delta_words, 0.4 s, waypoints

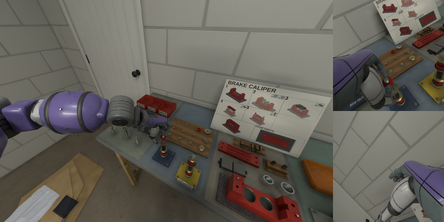R 344 54 215, -75 9 66, 63 -21 75, 96, tips 15 -12 123, 21 106 124, 4 106 125, -13 107 122. L -13 382 289, 20 97 -14, -63 1 -78, 10, tips 17 -29 107, 18 -63 109, 6 -45 63, -10 -43 56. Base. Camera 522, 0 63 78, 100 0 0

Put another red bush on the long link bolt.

L right 1 down 27 tipaway 0 close 3t500499498i501502499m500501502r500501502 B500500500
